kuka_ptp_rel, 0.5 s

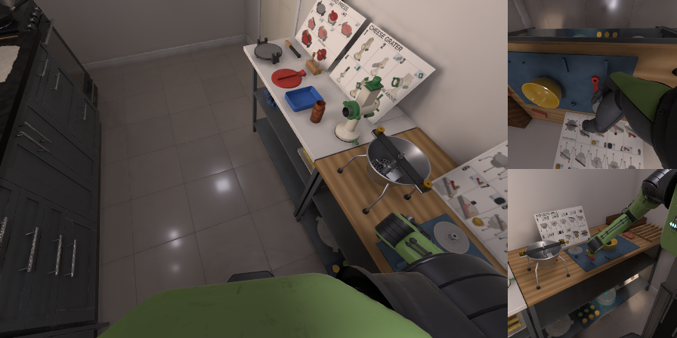R joints -35 48 113 -102 -48, 152 -537 1007, -34 -94 -6, 10 3 -99, 26, tips 15 18 124, 15 75 125, 7 44 74, -10 40 66. Torso joints 893. Base. Camera 118 -7 1633, 52 -5 -85, -10 -99 0

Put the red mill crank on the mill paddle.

PTP_REL {A1 0.48, A2 -1.08, A3 -2.47, A4 -0.03, A5 -20.17}
GRIP(26.2)
